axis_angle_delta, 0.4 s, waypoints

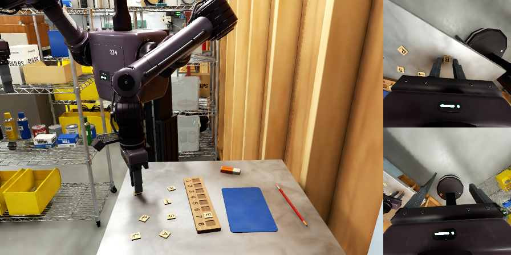R 531 15 1190, 0 0 -100, 0 -100 0, 110. L 390 371 928, 0 1 -100, -49 -87 0, 28. Camera 853 889 1361, -76 -54 -36, -58 82 -1

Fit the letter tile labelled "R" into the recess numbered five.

right position: 0.0 0.0 -0.1
left position: 0.0 0.1 -1.3
